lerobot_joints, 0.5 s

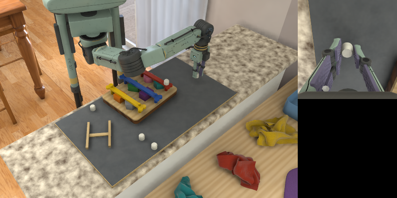R joints -14 109 -82 93 110 -97 79, 455 463 65, 0 0 -100, 52 -86 0, 22. Torso joints 576. Base. Camera 1500 -88 954, -71 20 -68, 28 96 0
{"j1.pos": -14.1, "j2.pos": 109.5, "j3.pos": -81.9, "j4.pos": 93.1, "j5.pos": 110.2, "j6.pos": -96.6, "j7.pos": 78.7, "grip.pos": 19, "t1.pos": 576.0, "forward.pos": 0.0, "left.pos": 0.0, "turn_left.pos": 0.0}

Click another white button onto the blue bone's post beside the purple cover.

{"j1.pos": 1.6, "j2.pos": 112.1, "j3.pos": -72.4, "j4.pos": 99.5, "j5.pos": 115.6, "j6.pos": -102.5, "j7.pos": 73.2, "grip.pos": 0, "t1.pos": 575.5, "forward.pos": -0.2, "left.pos": 0.0, "turn_left.pos": 0.0}
